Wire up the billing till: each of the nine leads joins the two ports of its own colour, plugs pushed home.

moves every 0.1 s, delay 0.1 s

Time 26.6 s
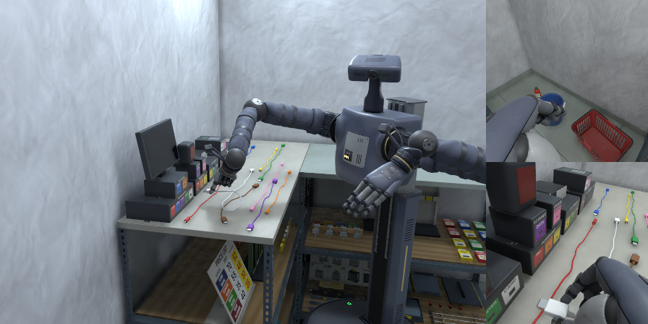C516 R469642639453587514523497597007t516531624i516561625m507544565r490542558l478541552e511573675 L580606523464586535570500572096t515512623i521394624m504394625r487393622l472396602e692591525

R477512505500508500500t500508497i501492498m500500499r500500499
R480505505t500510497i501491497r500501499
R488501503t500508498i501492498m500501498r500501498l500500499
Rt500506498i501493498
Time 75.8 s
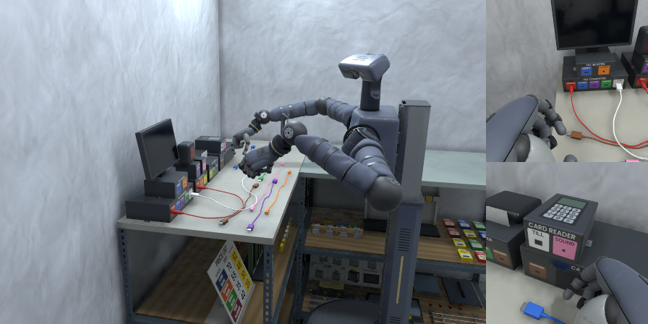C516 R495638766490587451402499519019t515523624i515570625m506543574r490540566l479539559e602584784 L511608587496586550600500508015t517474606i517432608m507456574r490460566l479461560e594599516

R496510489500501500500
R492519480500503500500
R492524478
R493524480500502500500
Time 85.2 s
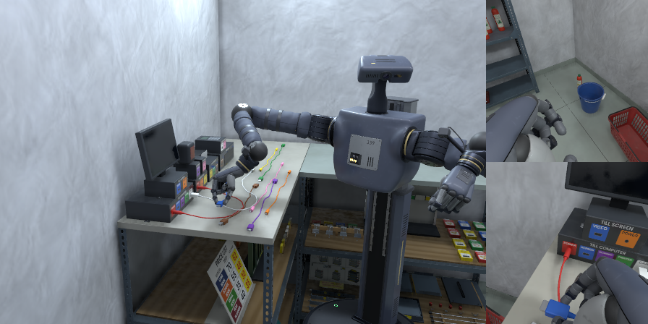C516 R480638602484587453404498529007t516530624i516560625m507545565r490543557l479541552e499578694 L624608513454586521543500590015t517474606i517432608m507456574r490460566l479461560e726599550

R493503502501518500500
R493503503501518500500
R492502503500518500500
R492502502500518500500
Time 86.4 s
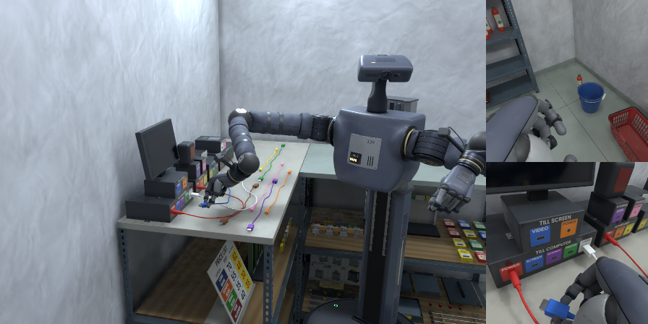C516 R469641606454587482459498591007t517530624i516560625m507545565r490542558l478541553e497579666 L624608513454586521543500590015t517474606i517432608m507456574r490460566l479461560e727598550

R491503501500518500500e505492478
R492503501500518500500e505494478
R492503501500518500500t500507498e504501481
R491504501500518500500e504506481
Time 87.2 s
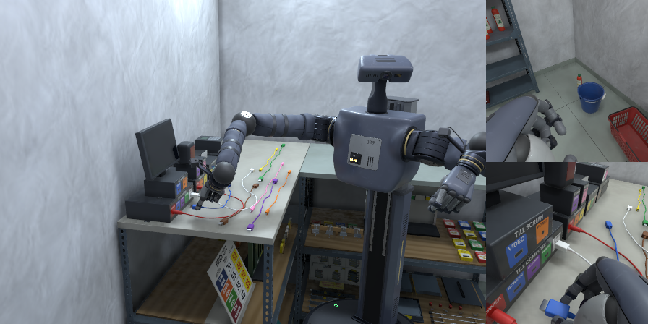C516 R461644608452587509514498599007t517530624i516560625m507545565r490542558l478541553e501580649 L624608513454586521543500590015t517474606i517432608m507456574r490460566l479461560e726599550

R480504504500509500500
R481502505500503500500t500508499i501491498r500500499
R489501503t500506499i501493498
R496500501
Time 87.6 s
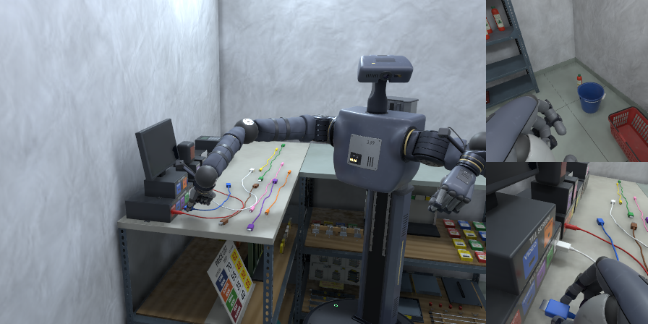C516 R453646609454587517530497595007t517530624i516560625m507545565r490542558l478541553e503585643 L624608513454586522543500590015t517474606i517432608m507456574r490460566l479461560e726599550

hold
hold
hold
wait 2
R501500499
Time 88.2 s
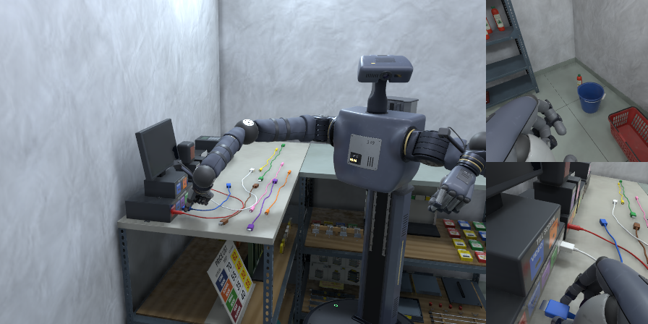C516 R452646610454587517530497596007t516530625i516560625m507545565r490542558l478541553e503585642 L624608513454586522543500590015t517474606i517432608m507456574r490460566l479461560e726599550

hold
hold
hold
R498500503500501499500
R496500505501501499500
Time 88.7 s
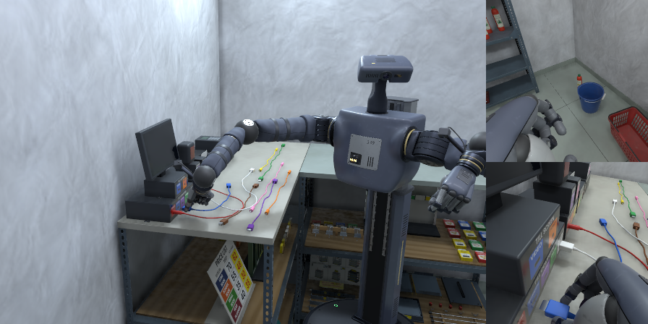C516 R452646610454587517530497595007t516530625i516560625m507545565r490542558l478541553e503585642 L624608513454586522543500590015t517474606i517432608m507456574r490460566l479461560e726599550

R496500504
R497500502
hold
R499500500
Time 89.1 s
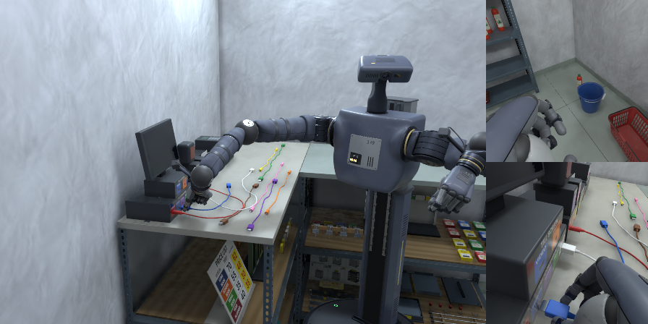C516 R450646611455587518530496595007t516530625i516560625m507545565r490542558l478541553e503585642 L624608513454586522543500590015t517474606i517432608m507456574r490460566l479461560e726599550

hold
hold
hold
R499500501499501500500
R497499501
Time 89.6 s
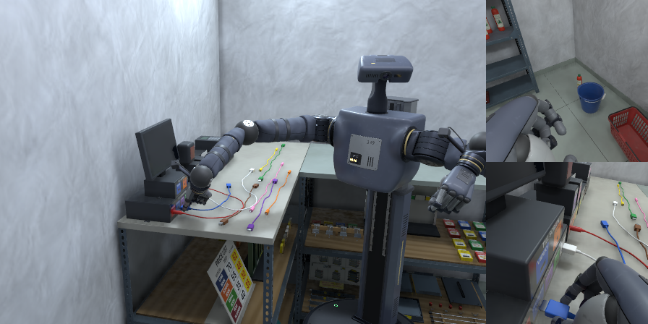C516 R450646611455587518530496595007t516530625i516560625m507545565r490542558l478541553e503585642 L624608513454586522543500590015t517474606i517432608m507456574r490460566l479461560e726599550

R495499501
R495500501
R495500502
Rt501508498i501492498
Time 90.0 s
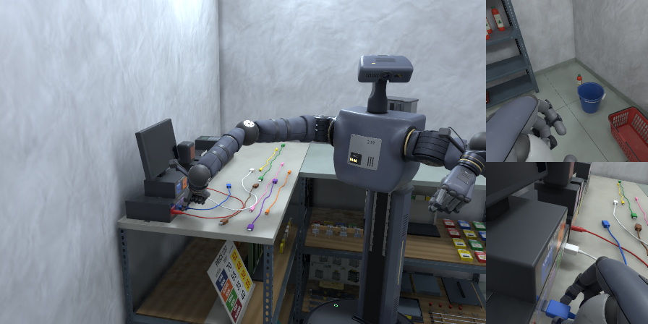C516 R448646611455588517531497595007t515530625i516560625m507545565r490542558l478541553e503586642 L624608513454586522543500590015t517474606i517432608m507456574r490460566l479461560e726599550

Rt502510497i501490497m500500499l500500499
Rt502507498i501493498
hold
Rt502508498i501491497
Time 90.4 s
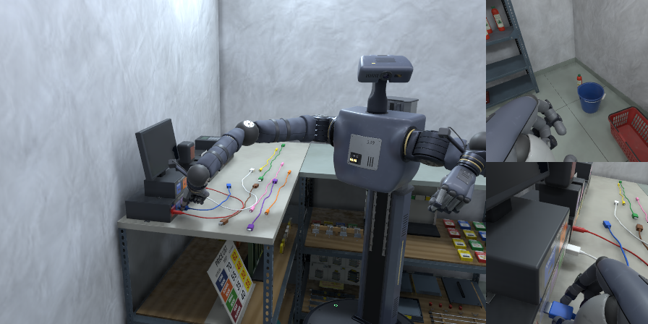C516 R448646612455588517531497595007t515530624i516560625m507545564r490542557l478541552e503586641 L624608513454586522543500590015t517474606i517432608m507456574r490460566l479461560e726599550

Rt502507499i501492498r500500499
Ri501493498
R500501500r499500500
Rt502509497i502491497
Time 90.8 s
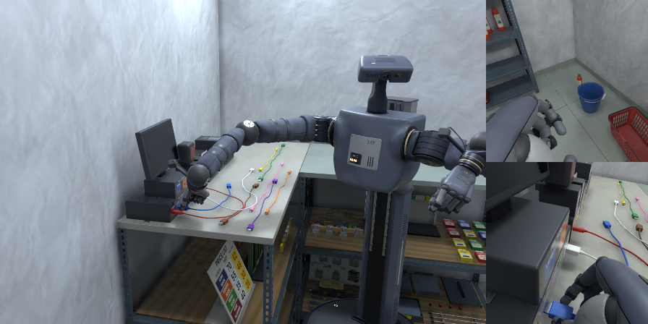C516 R448646612455587518531497595007t516530625i516560626m507545564r490542557l478541552e503586642 L624608513454586522543500590015t517474606i517432608m507456574r490460566l479461560e726599550

R498500501t502511497i502490497r500501500
R497500502t501507498i501494498
Ri500493498
Rt502509498i501491497
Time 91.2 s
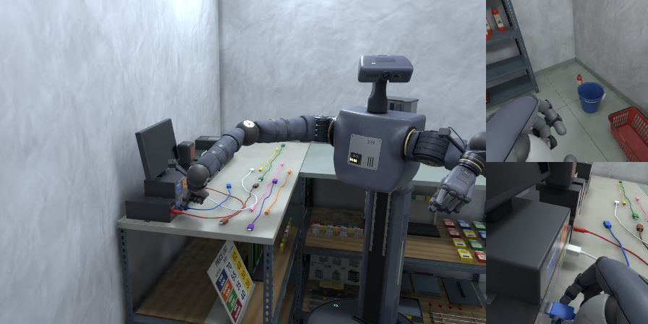C516 R447646612455587518531497595007t516530624i516560626m507545564r490543557l478541552e503586642 L624608513454586522543500590015t517474606i517432608m507456574r490460566l479461560e726599550

Rt502510498i502489497m500500499
Rt502512497i502488496r500500499l500501499
R501500500t502514496i502486495
R504500499
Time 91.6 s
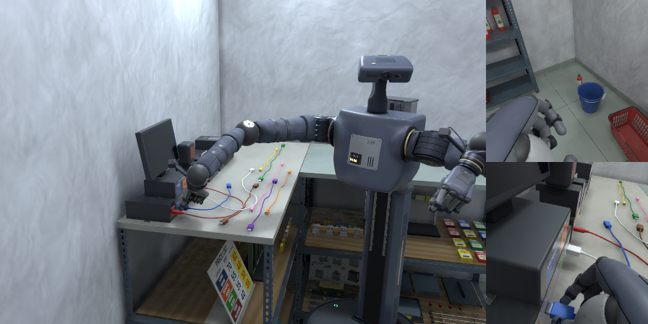C516 R447646612455587518531497595007t516531625i516560625m507545563r490543556l478542551e503586642 L624608513454586522543500590015t517474606i517432608m507456574r490460566l479461560e726599550

R507500498t502512497i502488496
R508500498t501508498i501493498
R506500499t501506498i501494498l501500501
R503500499m500500501r500500501l501499501
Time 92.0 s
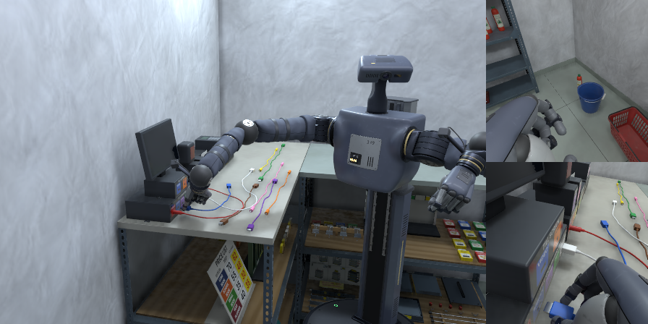C516 R450646611455587518531497595007t517530625i516560625m507545563r490543556l478542551e503585642 L624608513454586522543500590015t517474606i517432608m507456574r490460566l479461560e726599550

hold
Rr500499501
hold
R499500501
R497500501500499499500
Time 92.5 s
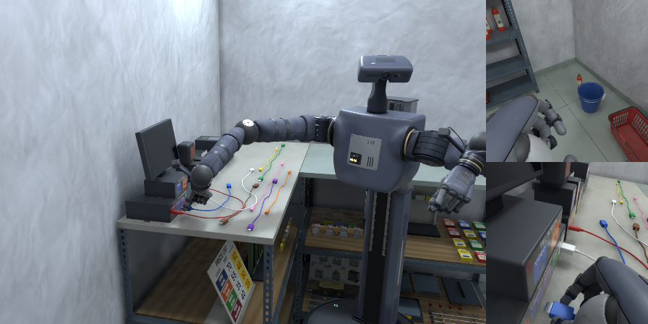C516 R451646611455587518531497595007t517530624i516560625m507545564r490542557l478541552e503585643 L624608513454586522543500590015t517474606i517432608m507456574r490460566l479461560e726599550

R496500501500499498500
R495500501
R494500502
R494500502
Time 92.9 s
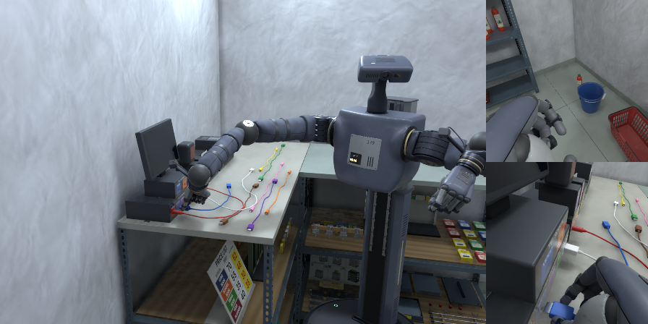C516 R449646612456588517530497595007t517530624i516560625m507545564r490542557l478541552e503586642 L624608513454586522543500590015t517474606i517432608m507456574r490460566l479461560e726599550

R495500502
R495500502
R495500502t500507499i501492498m499500501l500500501
Rt501509498i501491497
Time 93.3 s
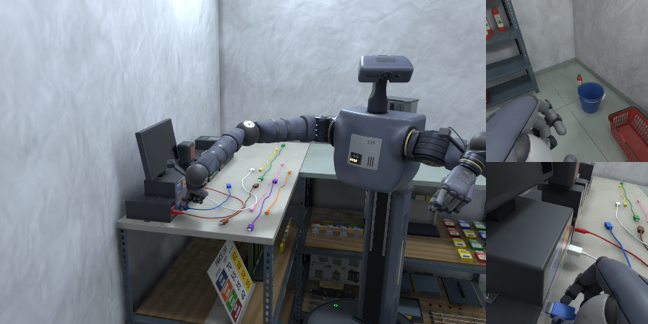C516 R447646612456588517530496595007t516530624i516560625m507545564r490542557l478541552e503586641 L624608513454586522543500590015t517474606i517432608m507456574r490460566l479461560e726599550

Rt502510498i501489497m500500499r500501499l500501500
Rt503511497i502488496l500501499
Rt504513497i502487496
Rt505521493i504478491l501500500
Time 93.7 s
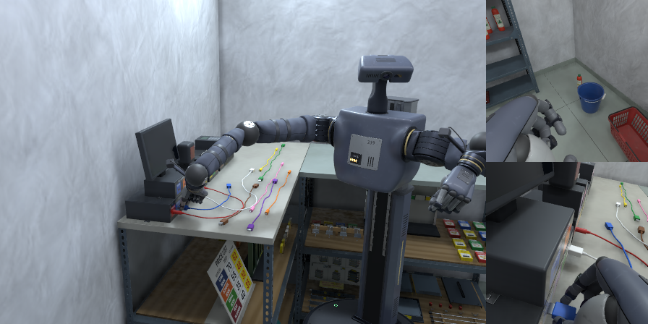C516 R447646612456588517530496595007t515531624i516560625m507545564r490543557l478542552e504586641 L624608513454586522543500590015t517474606i517432608m507456574r490460566l479461560e726599550

R497501500t506532486i506469484
Ri507468484l501500500
R498502502t506532486i507468483
R497502503i507467483l500500499
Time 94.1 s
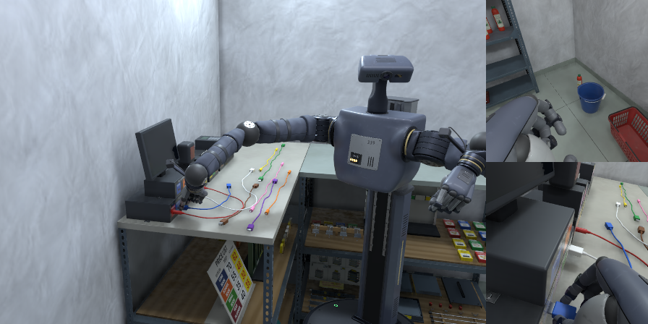C516 R447646612456588517530496595005t515532624i516559625m507545563r490543557l479542552e504586641 L624608513454586522543500590015t517474606i517432608m507456574r490460566l479461560e726599550

R495502501
R493502500
R492502500
R491503501
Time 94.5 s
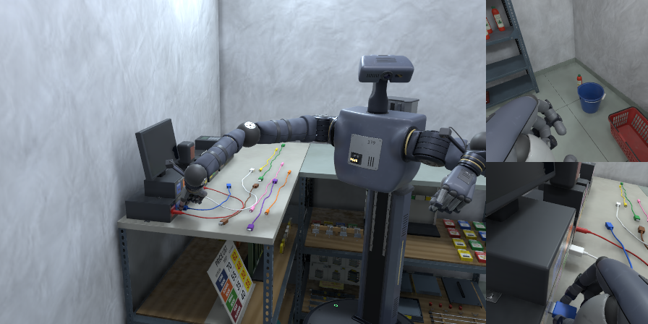C516 R446646612457588517530496595005t515533624i516560625m507545563r490543556l478542551e504587639 L624608513454586522543500590015t517474606i517432608m507456574r490460566l479461560e726599550

R490504501
R490505500
R489505500t505531486m500500499r499500499
hold
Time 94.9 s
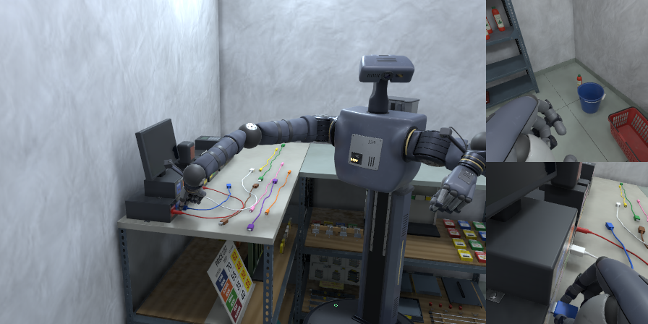C516 R445646612457588518531496595004t513534623i515561626m507545563r490543556l478542551e505588638 L625608513454586521543500590015t517474606i517432608m507456574r490460566l479461560e726599550

R491503500
R493503500
R497502501
R498502502
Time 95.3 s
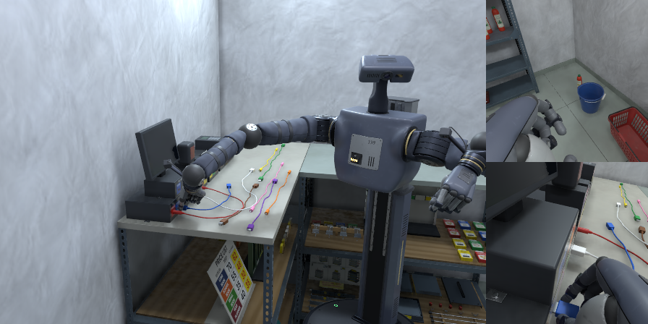C516 R445646612457588518531496595004t512535623i515562626m507545562r490543556l478542551e505588639 L624608513454586522543500590015t517474606i517432608m507456574r490460566l479461560e726599550

R498503501
R498502501
hold
hold
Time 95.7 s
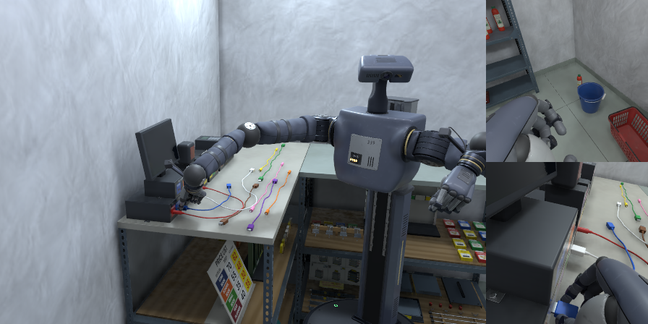C516 R445646612456588517530496595004t513535623i515562626m507545562r489543556l478542551e504587639 L624608513454586522543500590015t517474606i517432608m507456574r490460566l479461560e726599550

hold
R496502500
R494503501
R492503502
R490503501
R490502500
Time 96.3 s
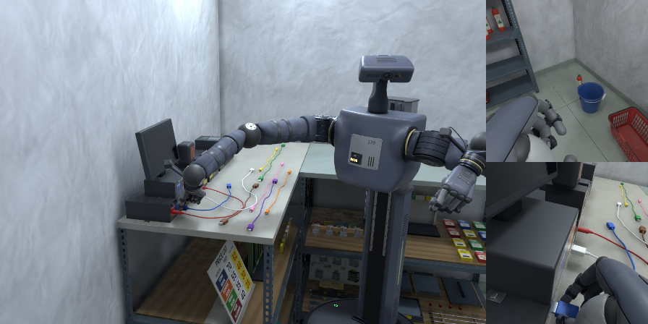C516 R445646612457588517530496595003t511535623i515562626m507545562r489543556l478542551e505588639 L624608513454586521543500590015t517474606i517432608m507456574r490460566l479461560e726599550

R491502501
R492502502
R492503503
R493504504
